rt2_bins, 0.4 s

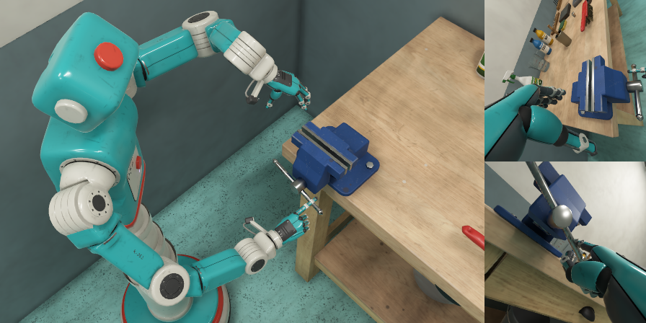R 438 -15 866, 53 60 -59, 61 21 77, 0, tips 22 52 62, 20 90 70, 3 27 42, -6 25 39, -15 25 36. L 396 117 1099, 0 0 -100, -100 0 0, 63, tips 10 8 81, 14 -69 82, 3 -70 83, -8 -70 80, -19 -69 68. Camera 385 -544 1909, -8 54 -84, 100 5 -6

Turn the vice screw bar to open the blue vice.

0 93 161 121 127 132 161 255 128 128 128 126 124 130 128 128 128 128 128 128 128 128 128 129 127 128 128 128 128 0 128 128 128 128 128 128 128 128 128 128 128 128 128 128 128
